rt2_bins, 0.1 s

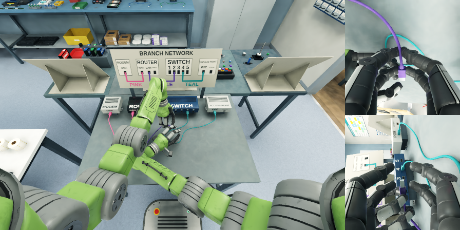R 501 -22 77, 69 -70 -17, -16 8 -98, 24, tips 18 -20 147, 18 20 147, -18 19 146, -18 -20 146. L 544 22 73, -30 -19 -93, 86 -47 -18, 0, tips 19 2 147, 18 -8 148, -18 -12 146, -18 11 146. Base. Head 0 54. Camera 108 1 780, 59 0 -81, 0 -100 0

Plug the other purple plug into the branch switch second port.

0 121 129 129 130 133 141 203 128 128 128 128 128 128 128 128 128 128 128 128 128 127 128 132 128 137 254 128 128 128 128 128 128 128 128 128 128 128 128 128 128 128 128 128
